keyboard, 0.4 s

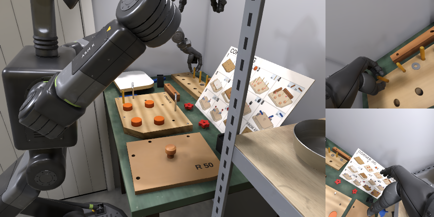R 109 58 754, 0 100 0, 95 0 30, 96, tips 15 -12 123, 21 106 124, 4 106 125, -13 107 122, -28 104 102. L 178 415 1251, 0 100 0, -94 0 -35, 14, tips 15 -32 124, 24 -63 125, 6 -60 125, -10 -40 66, -21 -39 59. Base. Camera 492, 0 47 88, 100 -1 0

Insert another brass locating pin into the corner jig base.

L> x13 thumb 0 -5 0 index 0 6 0 middle 0 6 0
